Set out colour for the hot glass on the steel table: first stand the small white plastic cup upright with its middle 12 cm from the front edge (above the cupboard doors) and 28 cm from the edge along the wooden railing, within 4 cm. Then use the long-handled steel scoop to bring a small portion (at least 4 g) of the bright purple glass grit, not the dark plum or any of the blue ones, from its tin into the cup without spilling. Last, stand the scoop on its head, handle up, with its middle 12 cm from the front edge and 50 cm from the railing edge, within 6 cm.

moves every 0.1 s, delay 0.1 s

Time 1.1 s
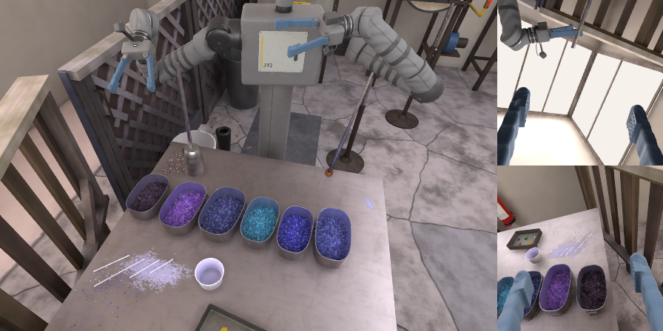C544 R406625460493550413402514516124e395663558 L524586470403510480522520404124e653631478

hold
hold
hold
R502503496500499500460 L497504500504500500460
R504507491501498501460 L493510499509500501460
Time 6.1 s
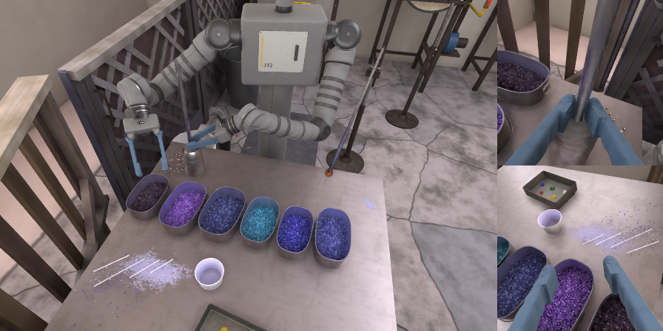C544 R428664407524567429405500468060e401666522 L445684465412547500500500600013e572688494

L500499500
L501494500
L501487500
L500482500
L500481500
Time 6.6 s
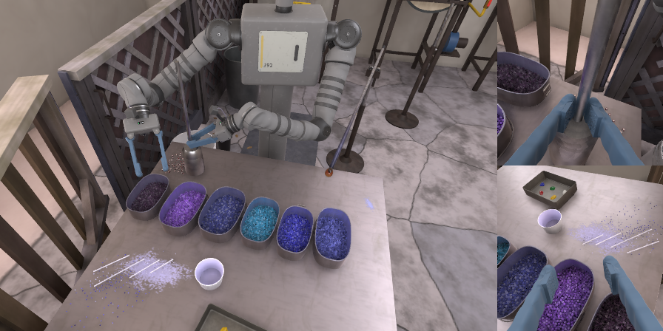C544 R428664407524567429405500468060e401666522 L445682465412547500499500600012e572687494

L500486500
hold
hold
hold
hold
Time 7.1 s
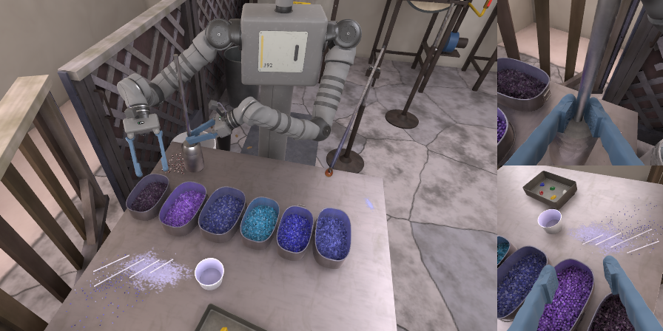C544 R428664407524567429405500468060e401666522 L445678465412547500500500600012e571686491

hold
R503502495502501501490 L502495499
R507505490504502501500 L506490498
R513510480508503502500 L516482496499500500500
R519515472512505503500 L527477493
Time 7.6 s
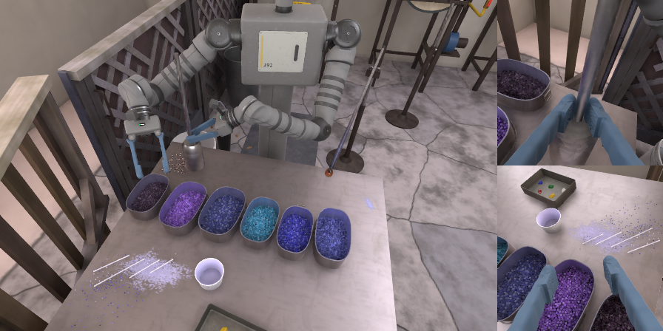C544 R429665405522569431405500470060e401665520 L446676464412547500499500600012e572685491

R525519462515506504500e526487441 L541475490
R529521457517508504500e536486433 L552477487
R531521455517509504500e544485432 L560482484
R531521456517510504478 L564488483
R530521459514512502500 L566493483
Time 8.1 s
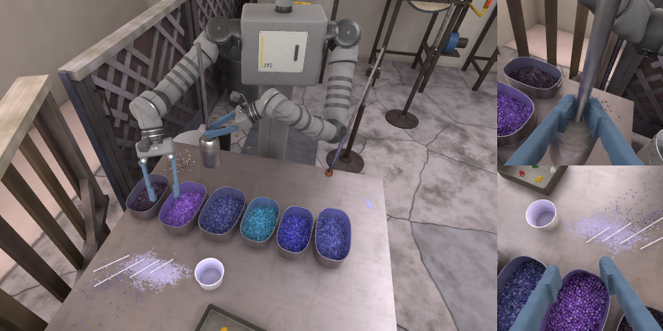C544 R442674386511586450402502481034e417658490 L469666459412547499499501600012e589684485

R528521463510514500500 L567496484
R525521468505517498500 L568498484
R523521470502519496500 L568498483
R523522472500521495500 L568498482
R522522472500521494500 L567498483
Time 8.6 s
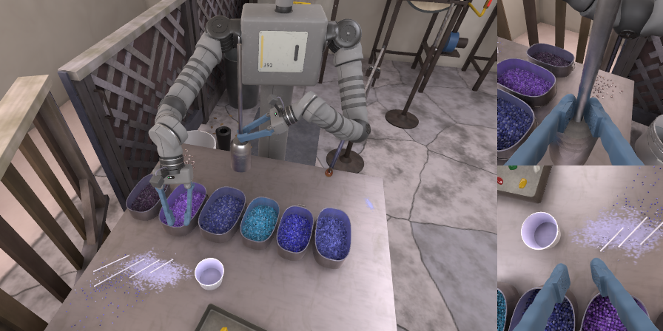C544 R453683372503590457400506506028e434654476 L498664451412547499499501600012e613683488

R522522473499521494500 L564498484
R522521473499521494500 L558498486
R521520475499520495500 L545499488
R518518478499517496500 L532499492
R513514483499513497500 L517499495
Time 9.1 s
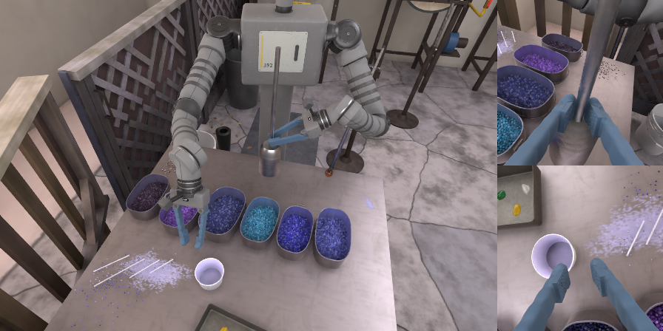C544 R462691361498590457407513533028e446651470 L520664446412547499500501600012e629680492

R509510489499509497500
R505505494 L502500499
hold
R501501499500501500500
hold
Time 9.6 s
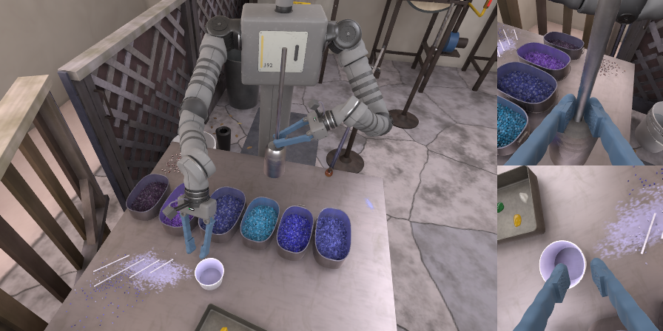C544 R465694357496590457411516543028e453649466 L523664445412547499500501600012e632679493

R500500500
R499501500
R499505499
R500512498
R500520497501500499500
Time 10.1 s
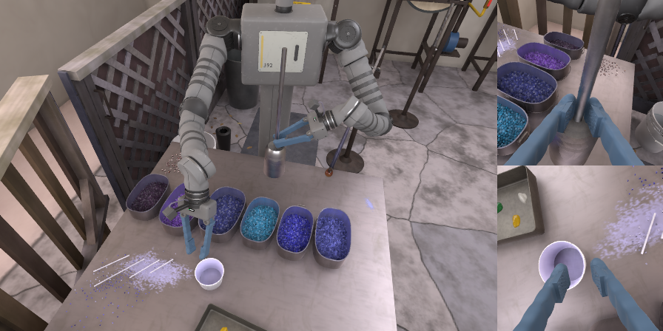C544 R465695357496590457411516543028e453649466 L523664445412547499500501600012e632679493

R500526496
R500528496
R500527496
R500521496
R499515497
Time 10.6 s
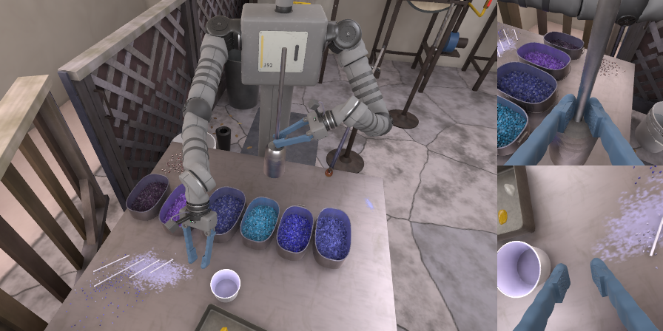C544 R465706356496591459411516543028e456649466 L523664445412547499500501600012e632679493

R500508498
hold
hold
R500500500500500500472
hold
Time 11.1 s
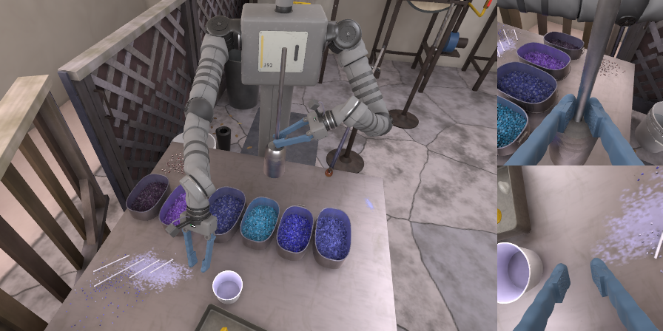C544 R465709355496591458411516543028e458648465 L523664445412547499500501600012e632679493

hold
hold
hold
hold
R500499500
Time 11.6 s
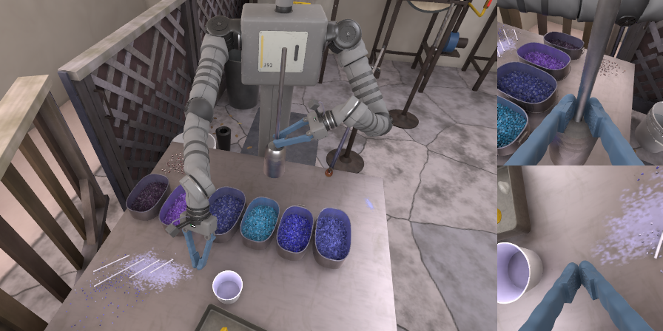C544 R465709355496591458411516543000e458648465 L523664445412547499500501600012e632679493

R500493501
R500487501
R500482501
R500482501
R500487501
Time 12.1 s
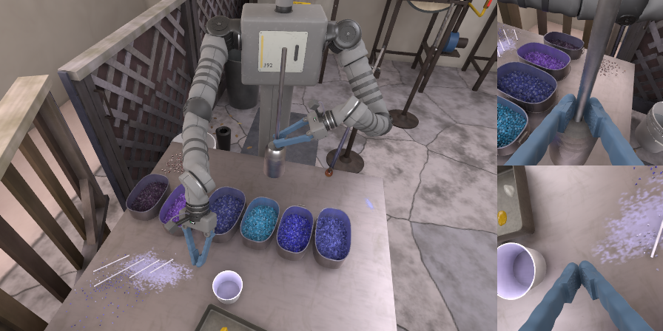C544 R465705355496591458411516543000e457648465 L523664445412547499500501600012e632679493

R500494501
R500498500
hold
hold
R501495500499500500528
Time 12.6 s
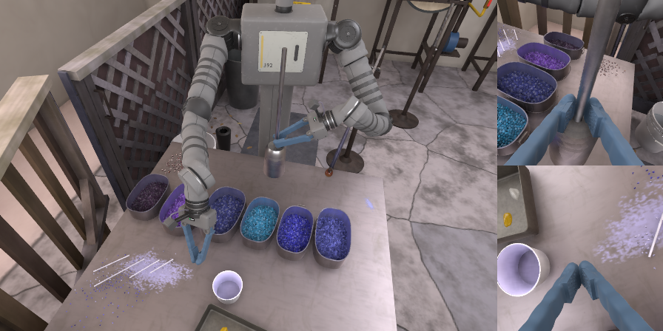C544 R465702355496591458411516543000e456648465 L523664445412547499500501600012e632679493

R503490499499499501500
R508485495496498502500
R515484489492496503500
R523488484488494505500
R527494480486493506500
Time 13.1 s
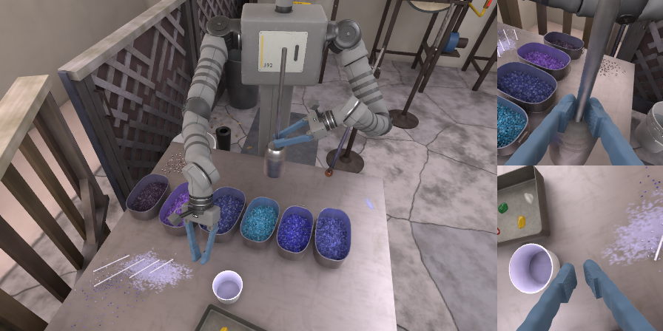C544 R468698353496588453410517539023e456648466 L523664445412547499500501600012e632679493

R527502481486493506500
R523509483488494504500
R515517488492496502500
R507521491495498501500
R502523493
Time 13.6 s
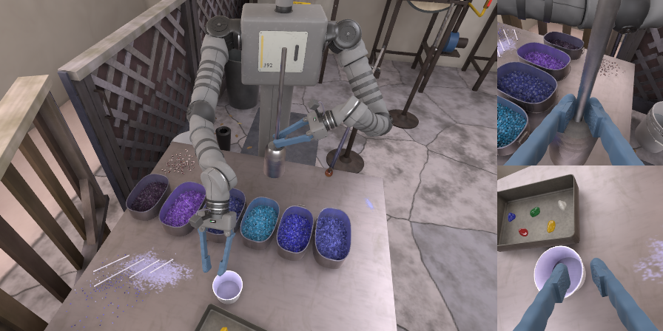C544 R478701345495578438406516529028e460652467 L523664445412547499500501600012e632679493

R499522495
R500518496
R500513497
hold
hold
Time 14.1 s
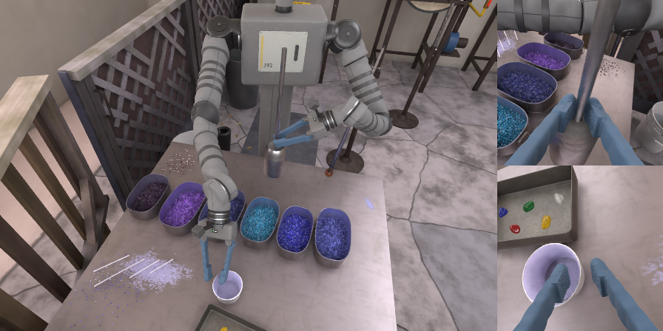C544 R478709344494578437406516528028e463652466 L523664445412547499500501600012e632679493

hold
R500500500500500500472
hold
hold
hold
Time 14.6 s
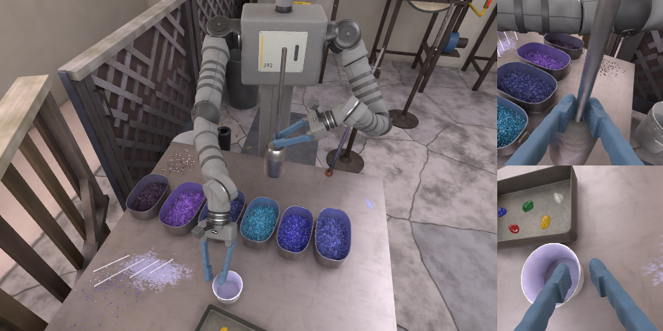C544 R478709344495578437406516528003e463652466 L523664445412547499500501600012e632679493

hold
hold
R500499500
R500493500
R500487501
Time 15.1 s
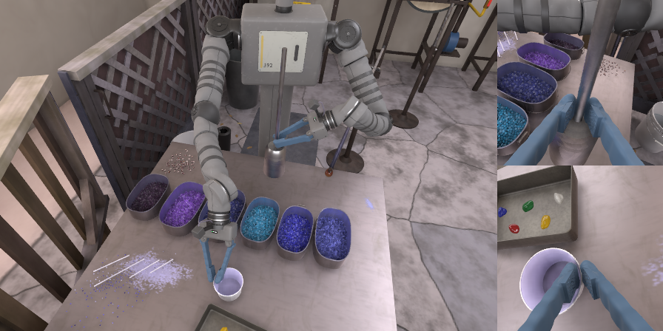C544 R478709344495578437405516528003e463652466 L523664445412547499500501600012e632679493

R500482502
R500482502
R500487501
hold
R500498500
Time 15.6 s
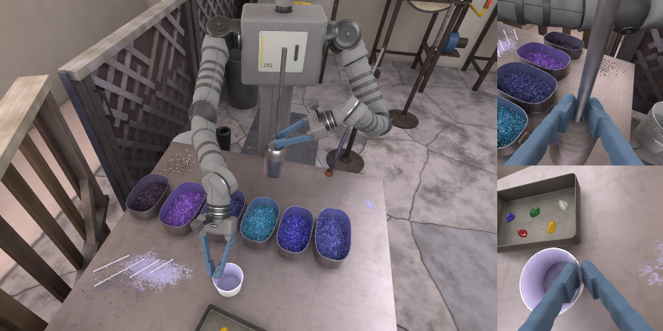C544 R478702344495578437406516528003e461652466 L523664445412547499500501600012e632679493

hold
hold
R500495502501498501500
R500488505501495502500
R499477513502490503500
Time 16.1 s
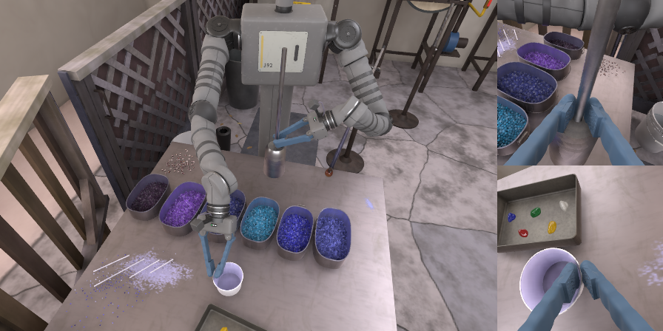C544 R478701344495578437405516527003e461652466 L523664445412547499500501600012e632679493

R497470524502487503500
R495469538502484502500
R494474550501483501500
R493483559501482500500
R493490564501482500500
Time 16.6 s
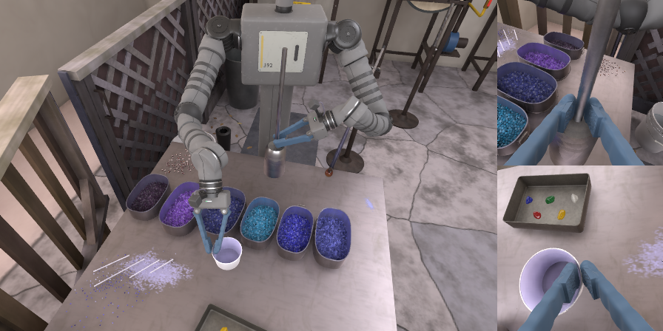C544 R476689361506578438401512505003e441660476 L523664445412547499500501600012e632679493

R494496567502482500500
R494498568502482500500
R494500568502483499500e453511545
R494501568501483499500e455507546
R495502568501484499500e457504548
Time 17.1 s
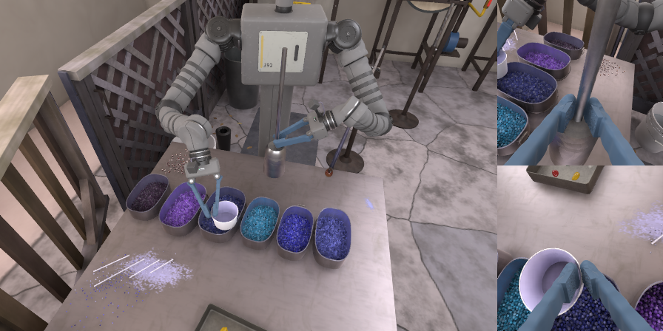C544 R473687387520579441402512482003e423666491 L523664445412547499500501600012e632679493

R495503569501484500500e458499549
R495504569502485500500e460494550
R495505569502485500500e461490551
R495506568501485500500
R496508566501486499500
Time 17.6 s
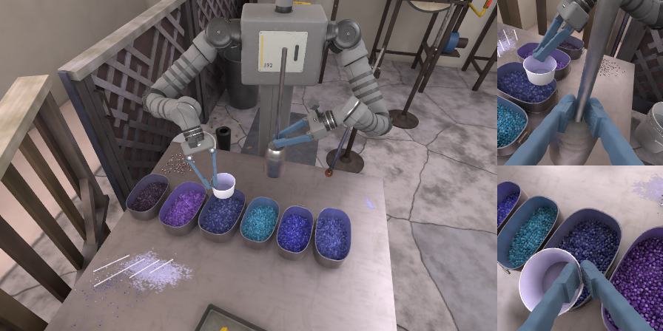C544 R471689417532579448409511461003e405666513 L523664445412547499500501600012e632679493

R496513564501487499500
R496518560501488499500e474480553
R497524557501488500500e479480552
R497528553501489500500e483480548
R497530546501491500500e487481542
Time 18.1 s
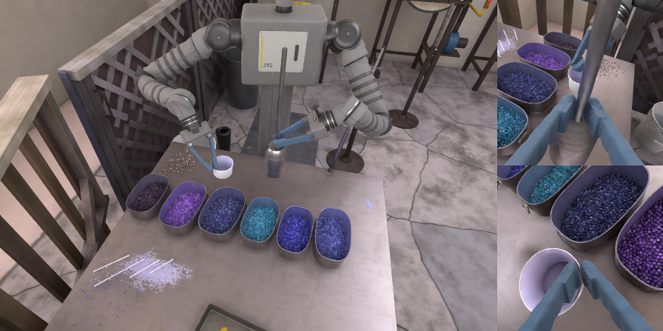C544 R469696443541579455417512445003e392658536 L523664445412547499500501600012e632679493

R498530538501493500500
R499528525500495500500
R499524514500497500500
R499517505
R500510502501500500520
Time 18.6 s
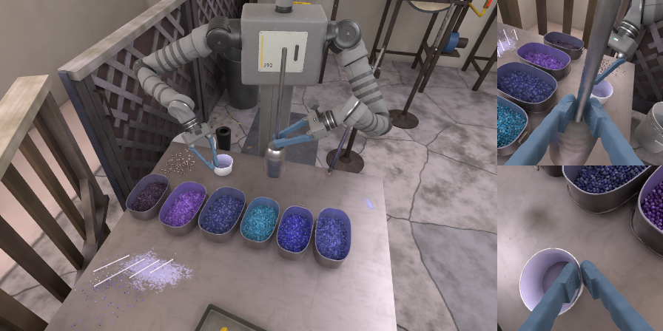C544 R468708456545579459423512438003e389653551 L523664445412547499500501600012e632679493

hold
R500502500500500500500
hold
hold
hold
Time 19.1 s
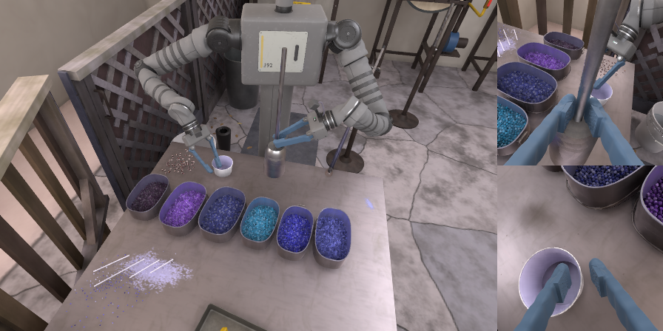C544 R468710456545579459423512438026e389654551 L523664445412547499500501600012e632679493

hold
hold
R499493501 L496499500498502500500
R498486501 L491499499496505499500
R494474501501501501500e490477497 L483499498493509498500
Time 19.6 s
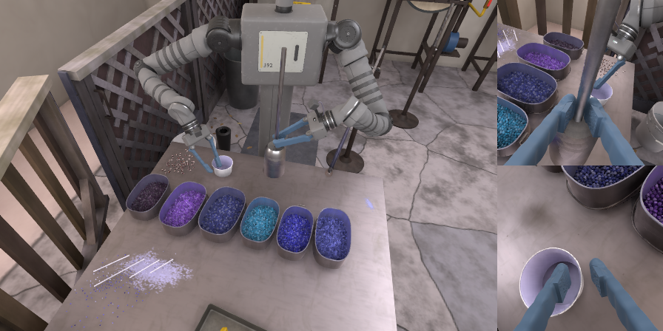C544 R468708456545579459423512438026e388652551 L522664445412547500502503600012e631679492

R487467501501502501524e487466497 L476500497491512497500
R473466498502505503500e483452499 L470499496488515497500
R459471496504507505500e484444501 L467499496487517496500
R447476492505510507500e488453504 L467499495486517496500
R440480489505512507500 L467500495486517495500
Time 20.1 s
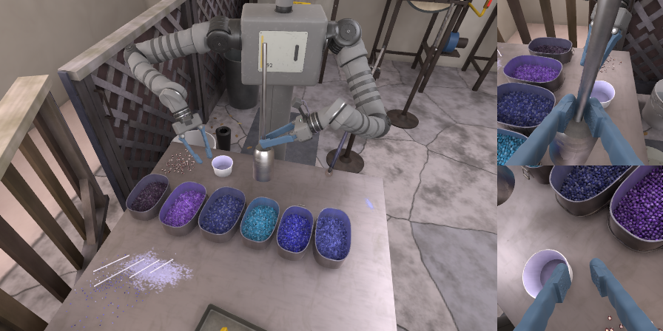C544 R457696456539582458418510443033e383638550 L511664444415552510522517596012e624674482

R436482488505513508500 L466500495486517496500
R434483488506513508500 L466499495486517496500
R436483489506513509500 L466499495486517496500
R440484490506513508500 L467499495486517496500
R452488492504510507500 L466499495486517496500
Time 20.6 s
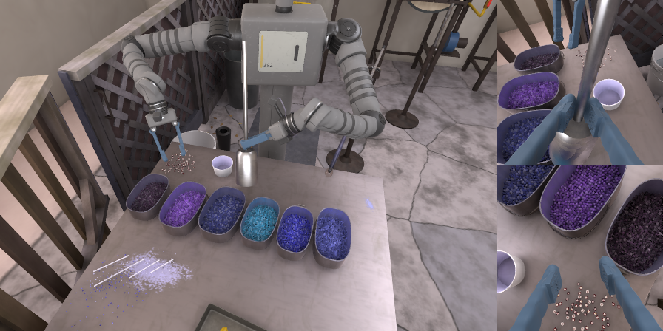C544 R430688451521589460408504461050e382631553 L496664441423561520548534581012e611663469

R466491494503507505500 L466500495486517496500
R481495497 L466500495486517495500
L466501495485517495500
R497500500500501501500 L465502495485517496500
L463503495485517496500
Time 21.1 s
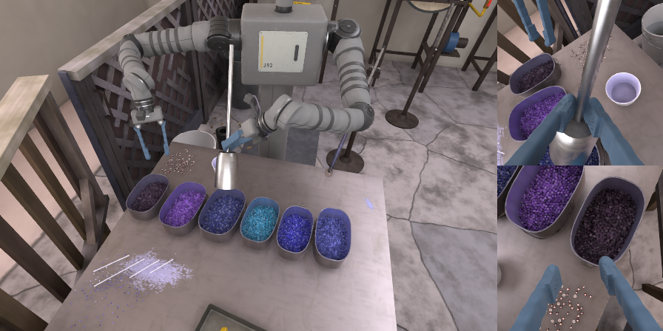C544 R418685449513591462405501468050e382629552 L481664439434571525570544557012e594649460

L461505495486517496500
L460505495486517496500
L460506496486517496500
L461507496486516496500
L465510496487515496500
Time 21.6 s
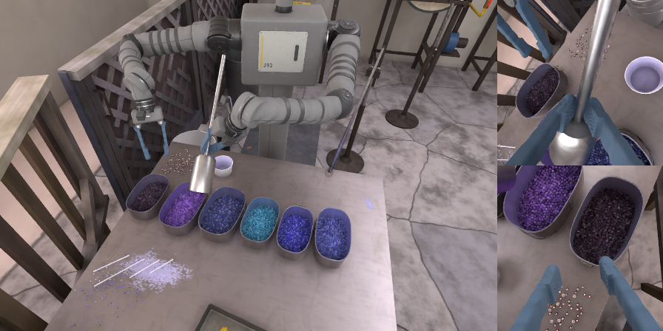C544 R418685449513591462405500469050e382629552 L464667437446580526584548526012e573635458

L471513496489512497500
L481515497492508498500
L489513498495504499500
L495509500
hold
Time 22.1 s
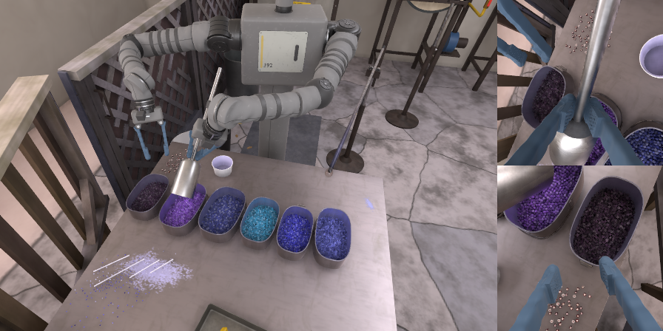C544 R418685449513591462405500469050e382629552 L454673436453585523588547507012e556628463

hold
hold
hold
L500504499
L499510498
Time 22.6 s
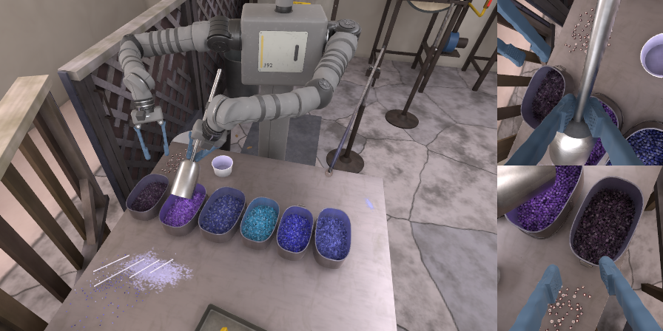C544 R418685449513591461405500469050e382629552 L453674436453585523588547507012e556628463

L499521499499500500500
L499529499498500500500
L500533500497500501500
L500532499497500501500e504524504
L500528498494500503500
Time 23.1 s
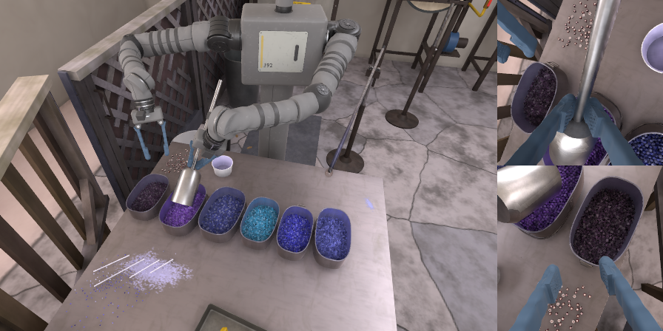C544 R418685449513591461405500469050e382629552 L453684435452585521588548505012e556633464

L499525496491500504500
L498523492487499506500
L496522489485499508500
L495520486484498509500
L495519485484498510500
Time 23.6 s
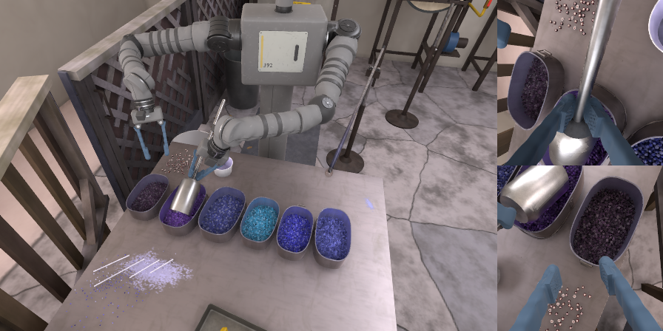C544 R418685449513591461405500469050e382629552 L452695433445584506584555497012e562644465

L494517484484498510500
L495515485485499511500
L496509489485499512500
L499502493485500514500
L503492499485502516500
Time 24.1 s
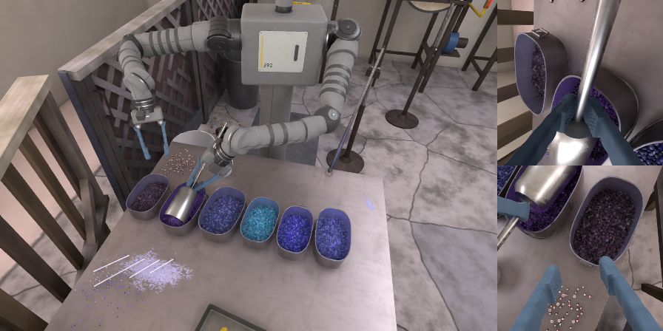C544 R418685449513591461405500469050e382629552 L450702426433573486574565485012e570657467

L507484502486504517500
L511476504486507517500
L514470504486509516500
L516465504486512514500
L517461502486513513500
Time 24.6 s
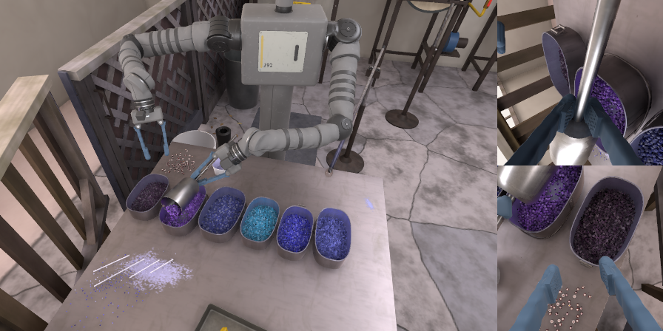C544 R418685449513591461405500469050e382629552 L454693427416550479554575463012e584668472

L519459501486514511500
L521458502486515509500
L525464509488515507500
L529473519490515505500
L536488533495514502500
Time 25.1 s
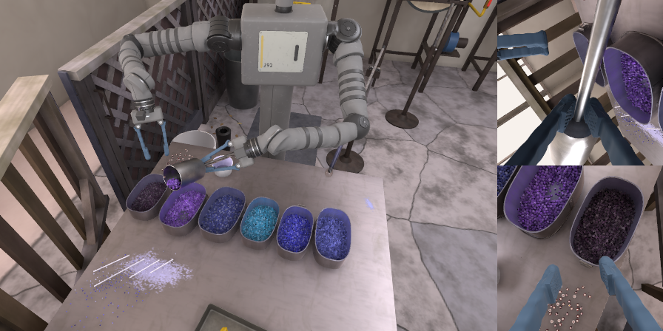C544 R418685449513591461405500469050e382629552 L463677430407534490533571438012e598666469

L541499544498514500500
L544506551501513499500
L544509553502513499500
L544509553503513498500
L544510552503513497500
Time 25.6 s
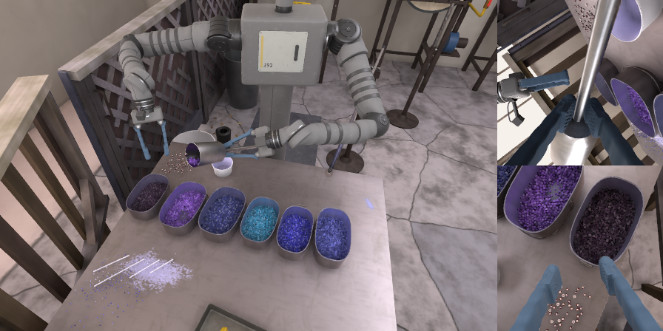C544 R418685449513591461405500469050e382629552 L481676449406533507520570431012e617666474

L544511551503513496500
L543512551503513496500
L542513550504512495500
L541514548504512495500
L535517540506510492500
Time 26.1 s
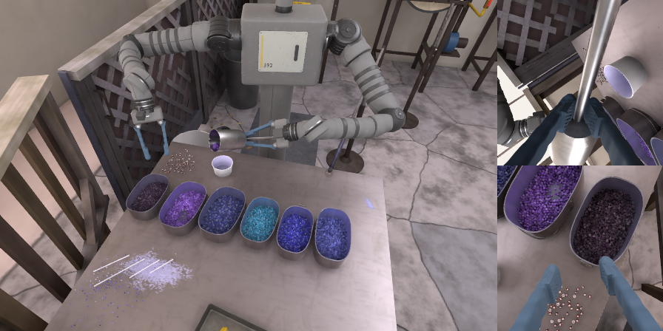C544 R418685449513591461405500469050e382629553 L499681471411538524511571431012e634666482

L527520531507508490500
L517519518506505488500
L509517509505502489500
L504510503
hold
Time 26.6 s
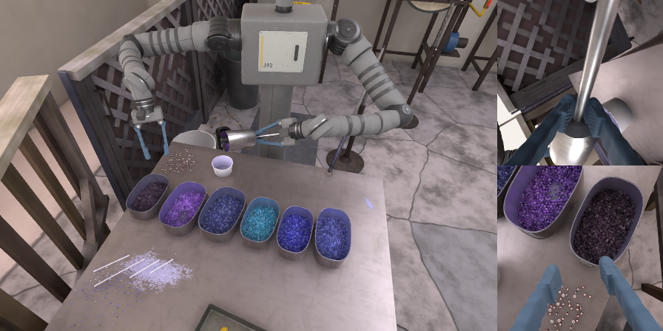C544 R418685449513591461405500469050e382629552 L508689481419547535516575436012e641662484

hold
hold
hold
hold
L500500500502500498500
